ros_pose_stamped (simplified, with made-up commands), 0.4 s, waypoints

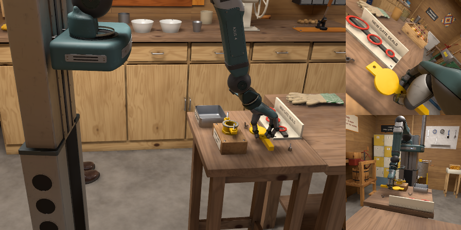R 615 99 52, -1 0 -100, 99 15 -1, 20, tips 15 28 124, 22 63 125, 5 63 125. Base. Camera 309 -1074 667, -1 91 -42, 100 2 3
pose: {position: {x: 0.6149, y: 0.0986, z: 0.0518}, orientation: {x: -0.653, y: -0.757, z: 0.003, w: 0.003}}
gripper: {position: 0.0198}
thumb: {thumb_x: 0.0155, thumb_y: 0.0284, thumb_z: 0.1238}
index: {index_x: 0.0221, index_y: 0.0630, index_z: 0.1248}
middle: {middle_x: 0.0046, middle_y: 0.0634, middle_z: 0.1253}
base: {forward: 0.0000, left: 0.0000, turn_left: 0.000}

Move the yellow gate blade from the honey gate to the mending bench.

pose: {position: {x: 0.6223, y: 0.1002, z: 0.0149}, orientation: {x: -0.656, y: -0.755, z: 0.000, w: -0.004}}
gripper: {position: 0.0052}
thumb: {thumb_x: 0.0183, thumb_y: 0.0576, thumb_z: 0.1123}
index: {index_x: 0.0205, index_y: 0.0451, index_z: 0.1178}
middle: {middle_x: 0.0048, middle_y: 0.0507, middle_z: 0.1201}
base: {forward: 0.0005, left: 0.0000, turn_left: -0.001}
